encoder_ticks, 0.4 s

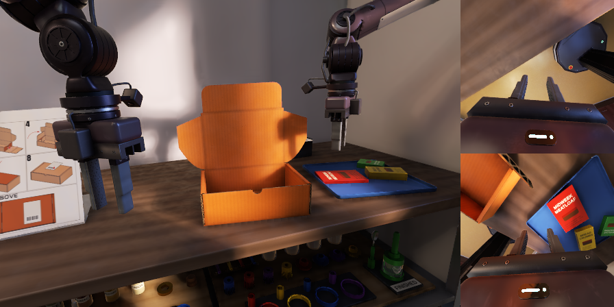R joints 52 56 -85 107 -68 -27 110, 365 -232 137, 0 0 -100, 41 -91 0, 40. L joints 31 69 -63 110 -67 -27 70, 337 311 140, 0 0 -100, -77 -64 0, 40. Torso joints 945. Base. Camera -44 324 293, 84 -48 -26, -50 -86 -5
2642,2690,1078,3261,1270,1743,3296,40,2397,2838,1334,3303,1288,1743,2844,40,945,0,0,2048

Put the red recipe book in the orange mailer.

2652,2718,1059,3165,1336,1797,2976,78,2397,2839,1334,3304,1289,1743,2844,40,945,0,0,2048
